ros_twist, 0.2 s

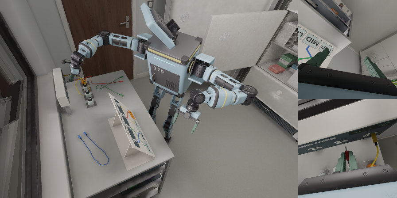R 533 -592 150, 41 -24 -88, -52 -85 -1, 11. L 441 339 199, 42 -1 -91, 1 100 -1, 110. Base. Camera 1050 454 1031, -59 -36 -73, -56 83 5

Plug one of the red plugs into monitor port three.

right_twist: {linear: {x: 0.010, y: -0.007, z: -0.018}, angular: {x: 0.00, y: 0.00, z: 0.00}}
right_gripper: {position: 0.000}
left_twist: {linear: {x: 0.000, y: 0.000, z: 0.000}, angular: {x: 0.00, y: 0.00, z: 0.00}}
left_gripper: {position: 0.110}
cmd_vel: {linear: {x: 0.000, y: 0.000}, angular: {z: 0.00}}
